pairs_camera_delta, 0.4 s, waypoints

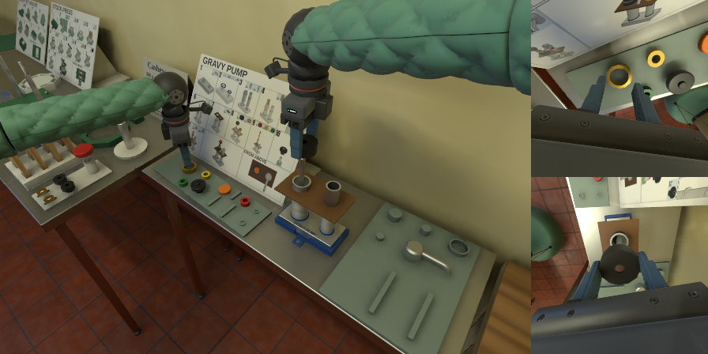R 78 -67 652, 3 74 68, 53 -59 61, 54. L -228 -59 930, 3 73 68, 27 65 -71, 40. Base. Camera 637, -3 -74 -68

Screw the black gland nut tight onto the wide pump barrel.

R: position x=-1 y=+19 z=+17 rotation rx=-0.1 ry=-0.4 rz=-0.3 grip=-9 | L: position x=-1 y=+0 z=+0 | base forward=+0 left=+0 turn_left=+0.0
